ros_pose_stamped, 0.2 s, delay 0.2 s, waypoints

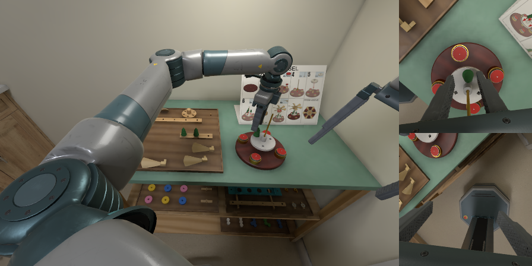R 454 -46 310, -10 25 -96, -20 -95 -22, 128. L 671 202 133, 0 0 -100, 100 6 0, 44. Base. Head 40 43. Camera 120 53 571, 56 47 -68, 64 -77 0
right_pose: {position: {x: 0.4536, y: -0.0462, z: 0.3099}, orientation: {x: -0.986, y: 0.093, z: 0.063, w: 0.120}}
right_gripper: {position: 0.1280}
left_pose: {position: {x: 0.6706, y: 0.2017, z: 0.1329}, orientation: {x: 0.686, y: 0.727, z: 0.002, w: 0.001}}
left_gripper: {position: 0.0444}
base: {forward: 0.0000, left: 0.0000, turn_left: 0.000}
head: {pan: 0.698, tilt: 0.749}

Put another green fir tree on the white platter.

right_pose: {position: {x: 0.4535, y: -0.0452, z: 0.3094}, orientation: {x: -0.987, y: 0.092, z: 0.064, w: 0.119}}
left_pose: {position: {x: 0.6152, y: 0.2988, z: 0.1429}, orientation: {x: 0.581, y: 0.814, z: -0.002, w: 0.001}}
base: {forward: 0.0000, left: 0.0001, turn_left: 0.001}
